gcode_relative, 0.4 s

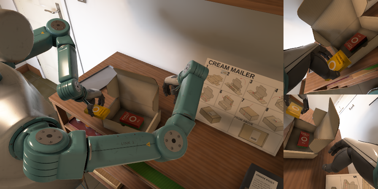R 576 -170 194, 0 0 -100, 27 96 0, 45, tips 15 17 124, 21 77 126, 4 77 125. L 336 63 131, -2 3 -100, -94 -35 1, 54, tips 15 -12 124, 21 -80 125, 4 -81 125. Base. Camera 21 -595 847, 49 55 -68, 72 -69 -3

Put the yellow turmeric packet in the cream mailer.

T1 G91 G1 X0.0 Y0.0 Z0.0 A0.0 B0.0 C0.0 S44.4
T2 G91 G1 X23.7 Y-49.6 Z-0.5 A-0.8 B-0.8 C-0.4 S38.8
